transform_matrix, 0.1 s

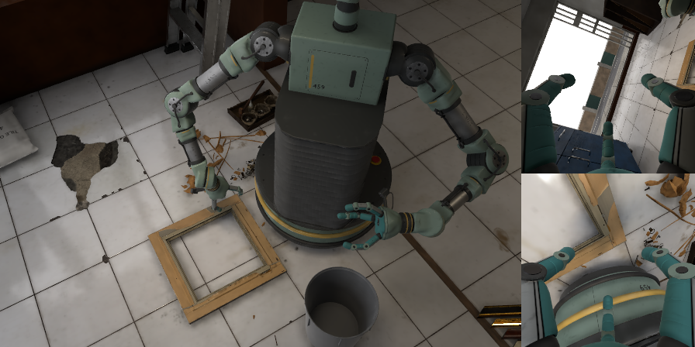R 183 -357 175, -34 15 -93, -92 17 36, 107, tips 0 -61 147, 53 31 146, -53 30 147. L 441 115 586, 27 -96 5, -72 -24 -65, 106, tips 0 61 147, 53 -30 147, -53 -31 147. Camera 1131 64 1713, -57 -16 -81, -26 97 -1
right matrix: -0.211 -0.918 -0.336 0.183 -0.974 0.169 0.150 -0.357 -0.080 0.359 -0.930 0.175; gripper: 0.107; thumb: 0.000 -0.061 0.147; index: 0.053 0.031 0.146; middle: -0.053 0.030 0.147
left matrix: -0.634 -0.723 0.274 0.441 -0.144 -0.238 -0.961 0.115 0.760 -0.648 0.047 0.586; gripper: 0.106; thumb: 0.000 0.061 0.147; index: 0.053 -0.030 0.147; middle: -0.053 -0.031 0.147

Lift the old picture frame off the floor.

right matrix: -0.083 -0.974 -0.209 0.146 -0.996 0.075 0.044 -0.353 -0.027 0.212 -0.977 0.115; thumb: 0.000 -0.062 0.147; index: 0.053 0.030 0.147; middle: -0.053 0.031 0.147
left index: 0.053 -0.031 0.147
